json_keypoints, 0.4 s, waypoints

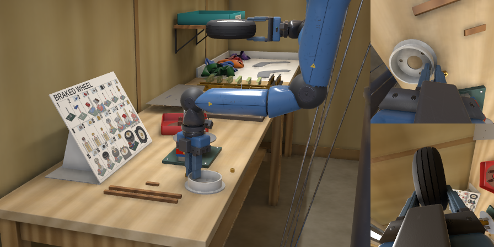R 334 -492 401, 100 5 0, 0 0 -100, 68. L 435 179 28, 0 0 -100, 85 -52 0, 16. Camera 179 1456 556, 21 -94 -28, -98 -21 -1
{"right": {"points": [214.4, -498.6, 401.4, 334.3, -492.3, 444.9, 334.1, -492.5, 357.2]}, "left": {"points": [435.3, 178.6, 148.1, 450.5, 169.8, 28.1, 420.2, 188.3, 28.2]}}

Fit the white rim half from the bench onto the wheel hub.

{"right": {"points": [213.8, -497.7, 400.9, 332.7, -491.4, 442.6, 334.6, -491.6, 365.0]}, "left": {"points": [435.3, 179.9, 139.2, 450.9, 171.0, 19.2, 420.6, 189.5, 19.1]}}
